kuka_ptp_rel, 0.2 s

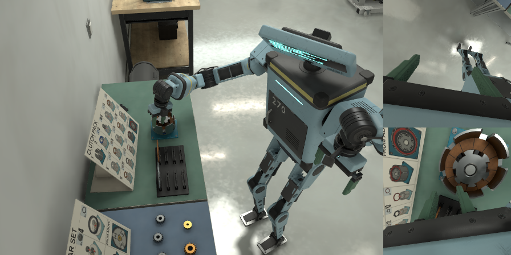R joints 59 36 -34 82 46 -102 100, 557 -354 109, 18 -4 -98, -97 -19 -17, 40. L joints 19 125 17 110 133 -101 26, 275 408 446, 0 0 -100, 0 -100 0, 110. Torso joints 513. Base. Camera 879 732 1217, -29 -63 -71, -90 43 -1

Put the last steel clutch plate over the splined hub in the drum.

R: PTP_REL {A1 -1.78, A2 -1.13, A3 -1.35, A4 8.33, A5 -5.53, A6 1.34, A7 6.03}
